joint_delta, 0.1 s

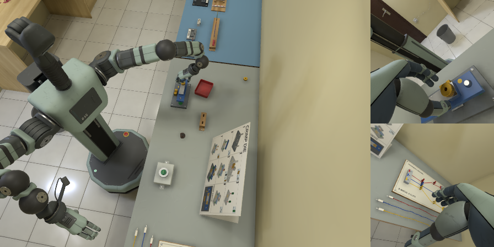R joints 164 57 43 105 71 -14 -47, 480 -344 386, 0 0 -100, 100 0 0, 81, tips 13 -10 103, 18 89 104, 3 90 105, -11 90 102. L joints 114 28 -52 75 -69 -66 -143, 317 491 123, -1 1 -100, 81 59 0, 38, tips 13 -14 105, 20 -65 106, 5 -64 105, -8 -34 56. Torso joints 754. Base. Camera 800 -205 1241, -26 37 -89, 83 55 -1

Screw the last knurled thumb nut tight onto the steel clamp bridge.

R500499500500500500501500 L561612629442564414655499t500500500i500499500m500500500r500499499
